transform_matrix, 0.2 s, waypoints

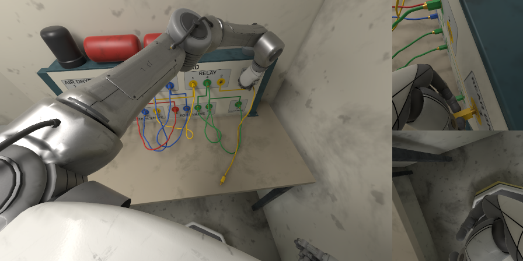R 262 -263 100, 44 87 -24, 1 -27 -96, 9, tips 17 33 122, 18 69 124, 7 47 80, -11 44 71. L 826 13 253, 64 -31 -71, 39 -66 64, 0, tips 18 -39 123, 19 -62 123, 7 -48 68, -11 -47 60. Base. Head 22 52. Camera 124 25 696, 57 23 -78, 37 -93 0
right matrix: 0.900 0.007 0.436 0.262 -0.418 -0.270 0.867 -0.263 0.124 -0.963 -0.240 0.100; gripper: 0.009; thumb: 0.017 0.033 0.122; index: 0.018 0.069 0.124; middle: 0.007 0.047 0.080; ring: -0.011 0.044 0.071
left matrix: 0.662 0.394 0.638 0.826 0.688 -0.658 -0.308 0.013 0.298 0.642 -0.706 0.253; gripper: 0.000; thumb: 0.018 -0.039 0.123; index: 0.019 -0.062 0.123; middle: 0.007 -0.048 0.068; ring: -0.011 -0.047 0.060
base: 0.000 0.000 0.000
head: 0.381 0.900

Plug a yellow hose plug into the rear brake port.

right matrix: 0.900 0.007 0.436 0.262 -0.418 -0.271 0.867 -0.263 0.125 -0.962 -0.241 0.100
left matrix: 0.649 0.398 0.648 0.835 0.694 -0.658 -0.292 0.020 0.310 0.640 -0.703 0.254; thumb: 0.025 -0.072 0.104; index: 0.027 -0.029 0.098
